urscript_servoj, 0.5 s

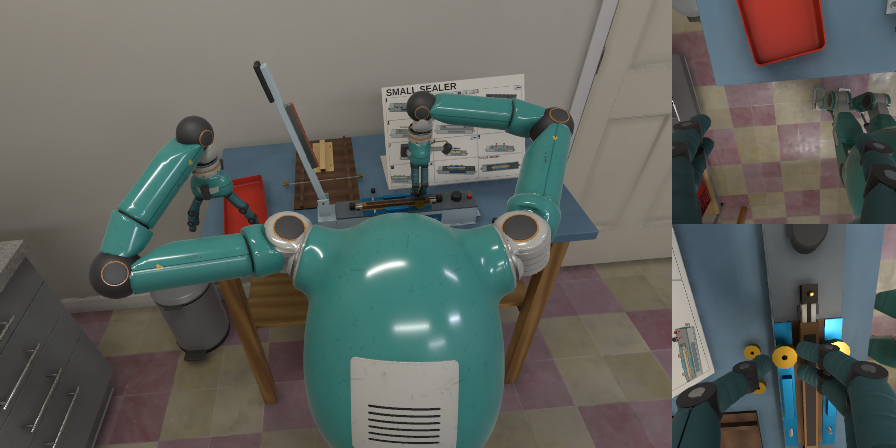R joints 127 55 -68 112 109 -96 -98, 420 -53 97, -1 1 -100, -99 -11 1, 22, tips 0 -20 145, 12 19 147, -12 19 147. L joints 127 147 -55 137 -45 115 -60, 183 404 174, 0 0 -100, 0 -100 0, 126, tips 0 75 145, 12 -74 147, -12 -74 147. Torso joints 356. Base. Camera -554 28 826, 74 11 -66, 8 -99 -8
servoj([2.2177, 0.9515, -1.1926, 1.9534, 1.9057, -1.6803, -1.7165]) # right
rq_move(211) # right
set_thumb([0.000, -0.020, 0.145]) # right
set_index([0.012, 0.019, 0.147]) # right
set_middle([-0.012, 0.019, 0.147]) # right
servoj([2.2221, 2.5575, -0.9654, 2.3889, -0.7889, 2.0122, -1.0482]) # left
rq_move(0) # left
set_thumb([0.000, 0.075, 0.145]) # left
set_index([0.012, -0.074, 0.147]) # left
set_middle([-0.012, -0.074, 0.147]) # left
set_torso([0.356])
set_base([0.000, 0.000, 0.0000])

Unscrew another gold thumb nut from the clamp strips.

servoj([2.3163, 0.9833, -1.3278, 1.9596, 1.9581, -1.5848, -0.5630]) # right
rq_move(233) # right
set_thumb([0.000, -0.013, 0.144]) # right
set_index([0.012, 0.013, 0.145]) # right
set_middle([-0.012, 0.013, 0.145]) # right
servoj([2.2222, 2.5592, -0.9699, 2.3916, -0.7915, 2.0099, -1.0496]) # left
set_torso([0.357])
set_base([0.000, 0.000, 0.0001])
